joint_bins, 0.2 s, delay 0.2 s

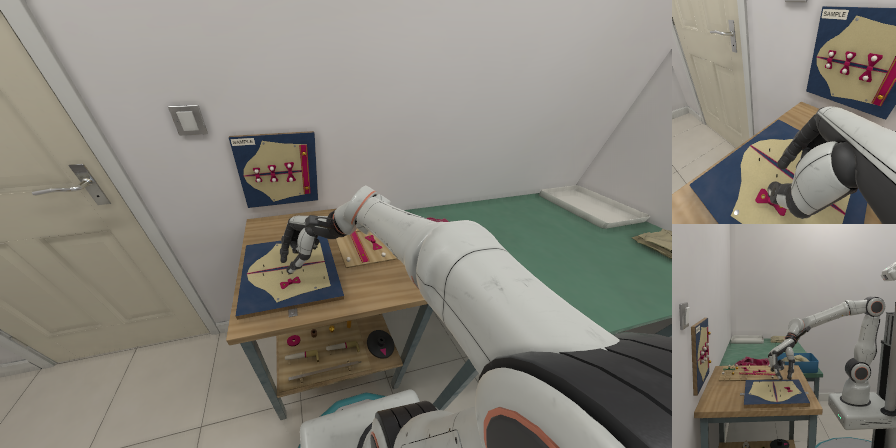R joints 4 -15 127 39 58 -59, 490 163 87, -11 49 -87, 95 32 6, 11, tips 21 44 177, 22 89 178, 9 61 105, -14 57 94, -30 56 84. Torso joints 271. Base. Head -14 37. Camera 25 136 553, 78 -19 -60, -24 -97 0

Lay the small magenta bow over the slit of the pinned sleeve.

128 128 128 128 128 128 54 128 114 130 127 144 130 128 128 128 128 128 128 128 128 128 128 128 128 128 128 128
